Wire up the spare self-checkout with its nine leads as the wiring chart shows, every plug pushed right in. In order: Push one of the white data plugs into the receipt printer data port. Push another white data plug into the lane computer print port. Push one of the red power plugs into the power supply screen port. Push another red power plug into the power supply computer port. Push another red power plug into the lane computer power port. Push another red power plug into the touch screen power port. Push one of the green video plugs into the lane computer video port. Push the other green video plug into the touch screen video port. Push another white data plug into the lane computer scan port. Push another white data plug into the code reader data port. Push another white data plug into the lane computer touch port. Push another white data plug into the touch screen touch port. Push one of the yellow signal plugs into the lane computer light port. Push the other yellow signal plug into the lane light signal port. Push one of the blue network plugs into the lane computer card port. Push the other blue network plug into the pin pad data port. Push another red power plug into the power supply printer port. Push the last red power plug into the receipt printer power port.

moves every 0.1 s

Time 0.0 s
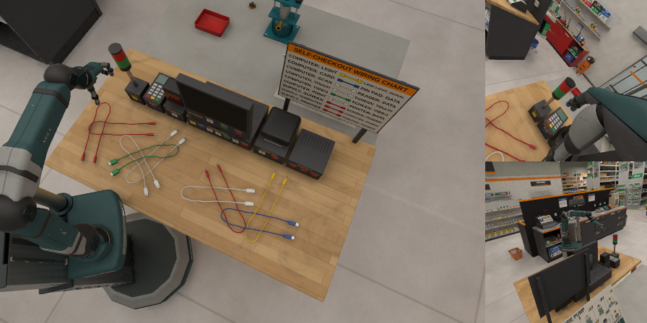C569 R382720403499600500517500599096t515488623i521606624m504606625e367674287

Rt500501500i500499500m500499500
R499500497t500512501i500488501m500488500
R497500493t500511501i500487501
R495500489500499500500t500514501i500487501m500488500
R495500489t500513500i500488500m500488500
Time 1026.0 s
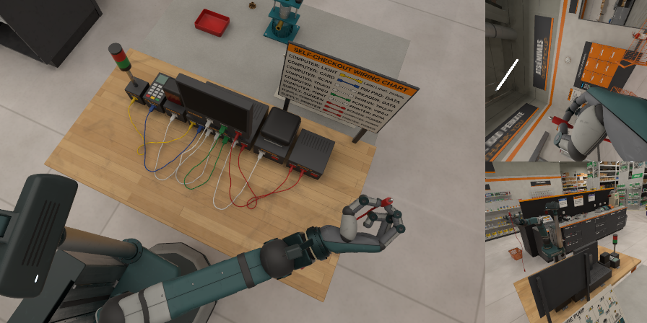C569 R566631282544450575587503451001t519535607i520556608m507545562e438680230

hold
hold
hold
hold
hold
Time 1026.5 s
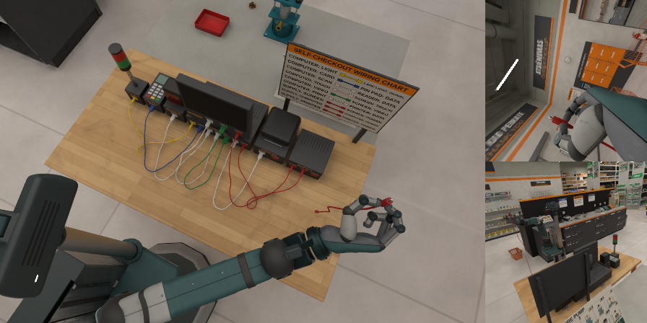C569 R566631282544450575587503451001t519535607i520556608m507545562e438680230

hold
hold
hold
hold
hold
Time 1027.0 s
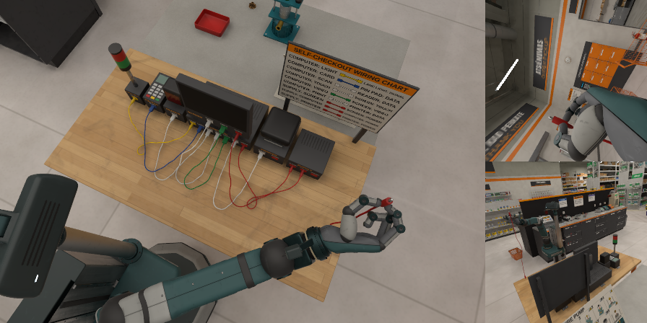C569 R566631282544450575587503451001t519535607i520556608m507545562e438680230

hold
hold
hold
hold
hold
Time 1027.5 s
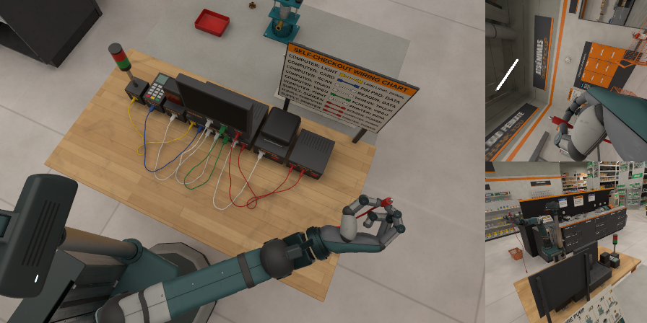C569 R566631282544450575587503451001t519535607i520556608m507545562e438680230

hold
hold
hold
hold
hold
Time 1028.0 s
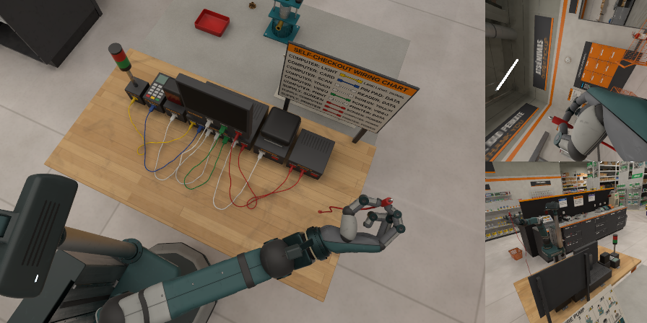C569 R566631282544450575587503451001t519535607i520556608m507545562e438680230

hold
hold
hold
hold
hold
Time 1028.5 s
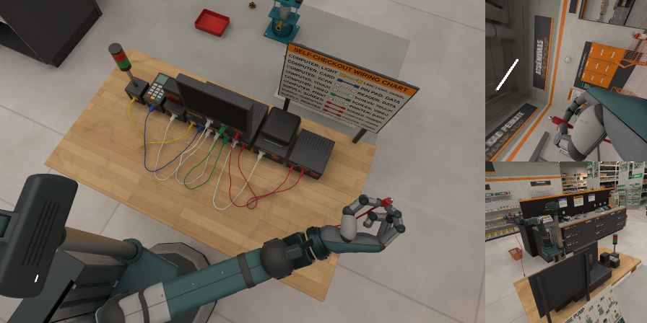C569 R566631282544450575587503451001t519535607i520556608m507545562e438680230

hold
hold
hold
hold
hold
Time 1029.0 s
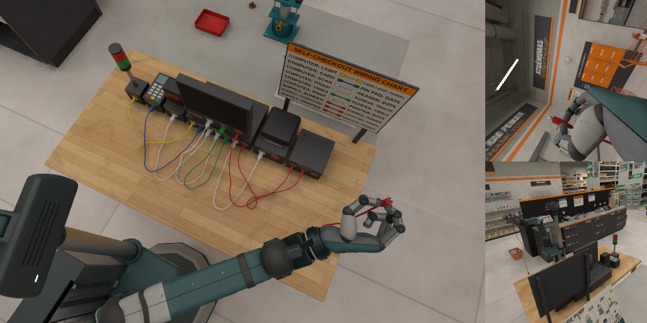C569 R566631282544450575587503451001t519535607i520556608m507545562e438680230

hold
hold
hold
hold
hold
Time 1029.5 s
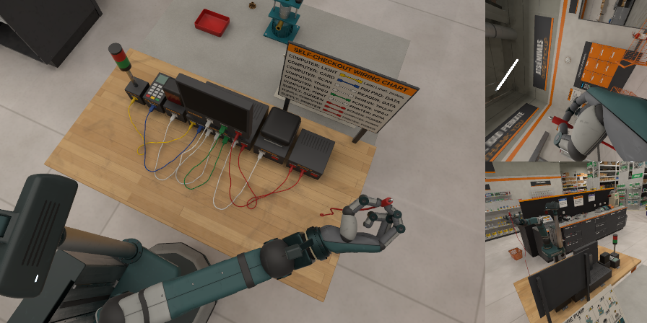C569 R566631282544450575587503451001t519535607i520556608m507545562e438680230

hold
hold
hold
hold
hold
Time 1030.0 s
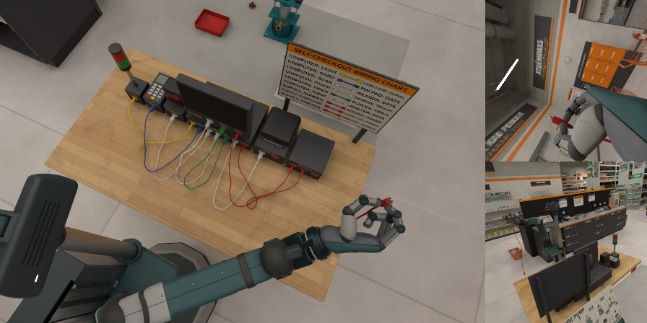C569 R566631282544450575587503451001t519535607i520556608m507545562e438680230

hold
hold
hold
hold
hold
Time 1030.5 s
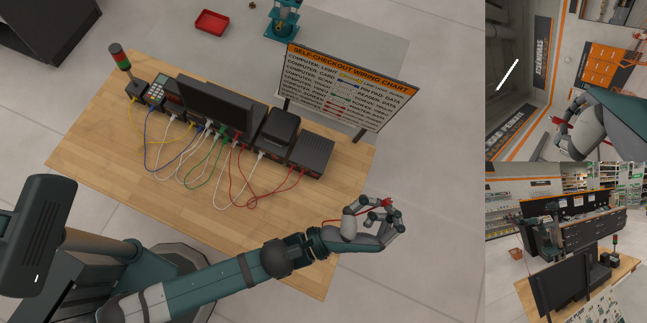C569 R566631282544450575587503451001t519535607i520556608m507545562e438680230

hold
hold
hold
hold
hold
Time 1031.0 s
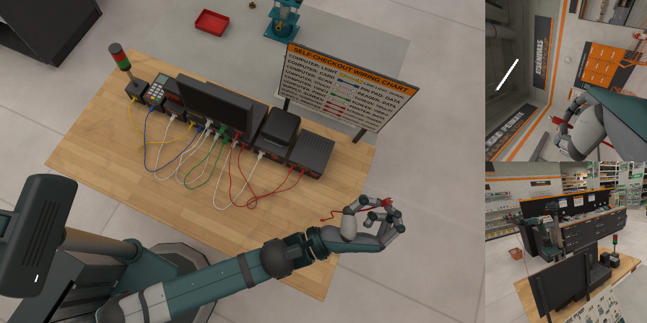C569 R566631282544450575587503451001t519535607i520556608m507545562e438680230

hold
hold
hold
hold
hold
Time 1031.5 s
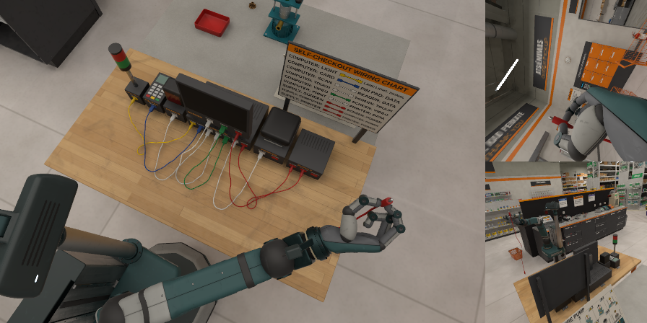C569 R566631282544450575587503451001t519535607i520556608m507545562e438680230

hold
hold
hold
hold
hold
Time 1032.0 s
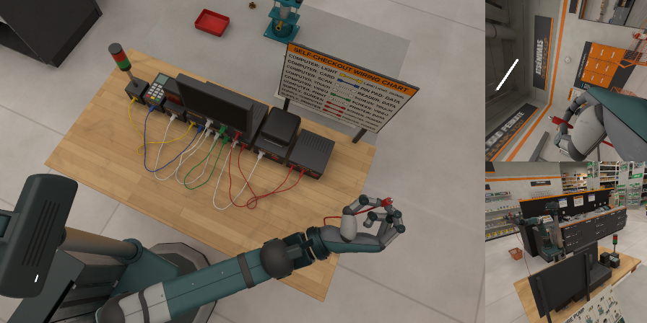C569 R566631282544450575587503451001t519535607i520556608m507545562e438680230

hold
hold
hold
hold
hold
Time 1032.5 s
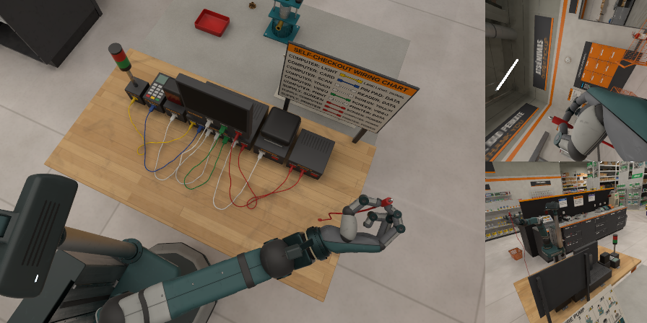C569 R566631282544450575587503451001t519535607i520556608m507545562e438680230

hold
hold
hold
hold
hold
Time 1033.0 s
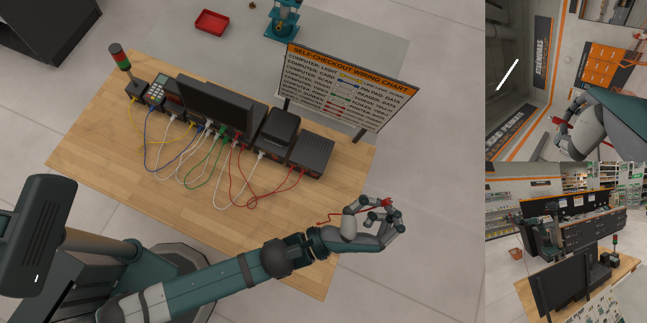C569 R566631282544450575587503451001t519535607i520556608m507545562e438680230

hold
hold
hold
hold
hold
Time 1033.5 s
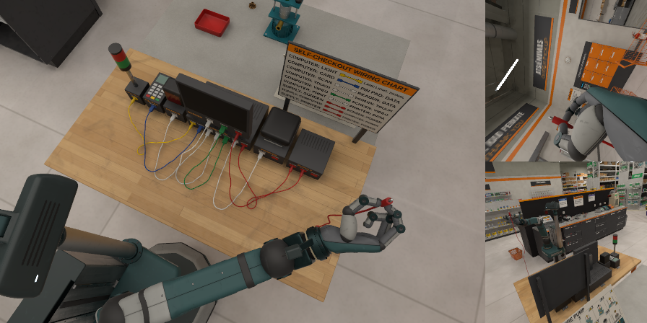C569 R566631282544450575587503451001t519535607i520556608m507545562e438680230

hold
hold
hold
hold
hold
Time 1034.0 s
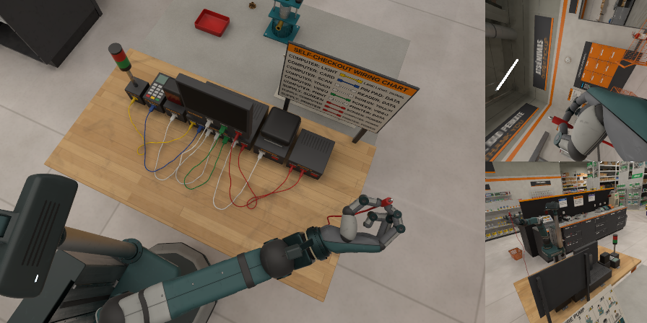C569 R566631282544450575587503451001t519535607i520556608m507545562e438680230

hold
hold
hold
hold
hold
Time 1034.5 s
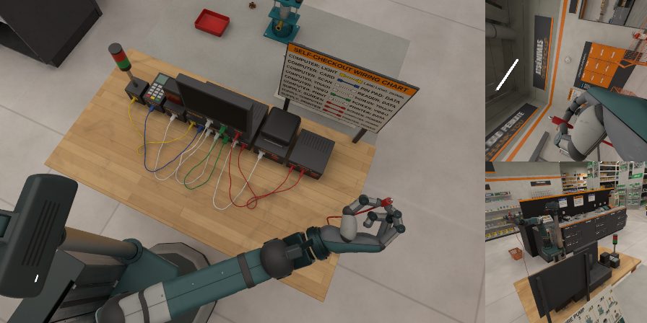C569 R566631282544450575587503451001t519535607i520556608m507545562e438680230

hold
hold
hold
hold
hold
